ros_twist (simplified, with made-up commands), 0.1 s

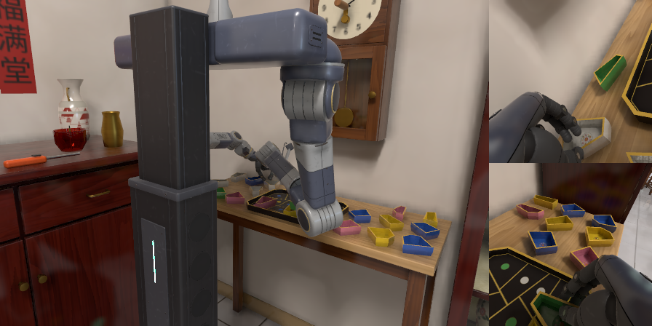R 426 -53 66, 45 8 -89, 13 -99 -3, 0, tips 15 39 125, 23 54 125, 6 53 125, -10 43 56, -22 42 51. L 659 284 51, 18 -14 -97, -76 61 -23, 12, tips 15 -33 125, 24 -60 126, 6 -60 125, -10 -40 66, -21 -39 60. Base. Camera -550 -532 452, 77 60 -22, 62 -79 1

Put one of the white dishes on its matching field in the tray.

right_twist: {linear: {x: 0.004, y: -0.008, z: -0.013}, angular: {x: 0.13, y: 0.00, z: 0.04}}
right_gripper: {position: 0.000}
right_thumb: {thumb_x: 0.000, thumb_y: 0.000, thumb_z: 0.000}
right_index: {index_x: 0.000, index_y: 0.000, index_z: 0.000}
right_middle: {middle_x: 0.000, middle_y: 0.000, middle_z: 0.000}
right_ring: {ring_x: 0.000, ring_y: 0.000, ring_z: 0.000}
right_little: {little_x: 0.000, little_y: 0.000, little_z: 0.000}
left_twist: {linear: {x: -0.005, y: -0.005, z: -0.010}, angular: {x: 0.00, y: 0.00, z: 0.00}}
left_gripper: {position: 0.012}
left_thumb: {thumb_x: 0.000, thumb_y: 0.000, thumb_z: 0.000}
left_index: {index_x: 0.000, index_y: 0.000, index_z: 0.000}
left_middle: {middle_x: 0.000, middle_y: 0.000, middle_z: 0.000}
left_ring: {ring_x: 0.000, ring_y: 0.000, ring_z: 0.000}
left_little: {little_x: 0.000, little_y: 0.000, little_z: 0.000}
cmd_vel: {linear: {x: 0.000, y: 0.000}, angular: {z: 0.00}}
